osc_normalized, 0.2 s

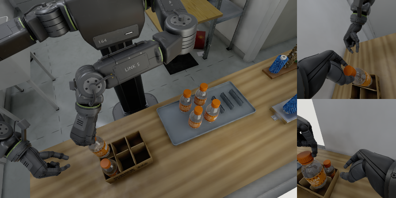R 534 -303 1078, -3 64 -77, 100 5 0, 6, tips 13 26 104, 13 52 105, 5 37 62, -8 34 56, -18 33 50. L 507 -205 1123, 0 0 -100, -68 73 0, 16, tips 12 -19 105, 13 -57 106, 5 -37 55, -8 -35 49, -18 -34 45. Base. Camera 766 -58 1610, -55 13 -83, 35 93 -9

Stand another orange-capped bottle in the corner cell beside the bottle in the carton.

[0.000, 0.000, 0.000, 0.000, 0.000, 0.000, 0.85, 0.000, 0.000, 0.000, 0.000, 0.000, 0.000, 0.000, 0.000, 0.000, 0.000, 0.000, 0.000, 0.000, 0.000, 0.000, 0.004, -0.001, -0.024, 0.007, 0.015, 0.000, 0.98, 0.000, 0.000, 0.000, 0.000, 0.000, 0.000, 0.000, 0.000, 0.000, 0.000, 0.000, 0.000, 0.000, 0.000, 0.000, 0.000, 0.000, 0.000]
